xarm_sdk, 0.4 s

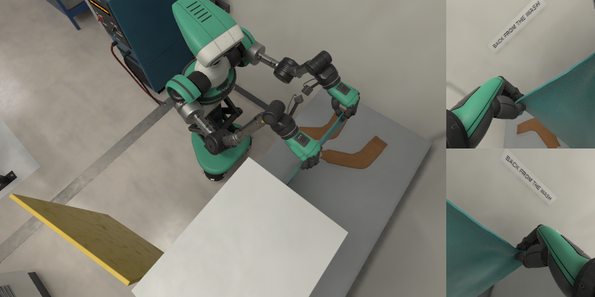R 659 -172 1295, 34 0 -94, 94 -1 34, 0, tips 15 41 125, 21 51 126, 4 49 126, -12 48 122, -27 49 110. L 658 47 1294, 34 1 -94, -94 0 -34, 0, tips 14 -44 124, 22 -52 126, 3 -50 127, -12 -47 122, -28 -49 110. Base. Camera 636 -535 1993, -30 27 -91, 75 66 -5
right.set_servo_cartesian([659.1, -171.8, 1295.3, 159.9, -0.1, 89.7])
right.set_gripper_position(0)
right.move_thumb(14.6, 40.7, 124.7)
right.move_index(21.4, 50.5, 125.7)
right.move_middle(3.7, 48.5, 126.4)
right.move_ring(-12.3, 47.5, 122.0)
right.move_little(-27.4, 49.1, 109.6)
left.set_servo_cartesian([658.5, 46.6, 1294.5, -160.3, 0.3, -89.8])
left.set_gripper_position(0)
left.move_thumb(14.2, -44.1, 123.6)
left.move_index(22.2, -52.2, 126.0)
left.move_middle(3.2, -50.2, 127.2)
left.move_ring(-12.3, -47.2, 121.8)
left.move_little(-27.7, -49.0, 109.5)
base.move(0.0, 0.0, 0.0)

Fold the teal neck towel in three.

right.set_servo_cartesian([658.9, -172.0, 1294.9, 159.9, -0.1, 89.7])
right.set_gripper_position(5)
right.move_thumb(22.1, 85.5, 96.7)
right.move_index(18.2, 24.1, 111.6)
right.move_middle(5.7, 34.2, 118.1)
right.move_little(-27.4, 49.0, 109.6)
left.set_servo_cartesian([658.4, 46.9, 1294.2, -160.3, 0.2, -89.8])
left.move_thumb(21.4, -85.1, 96.9)
left.move_index(18.0, -25.8, 111.6)
left.move_middle(6.0, -33.6, 117.4)
left.move_ring(-12.3, -47.7, 121.8)
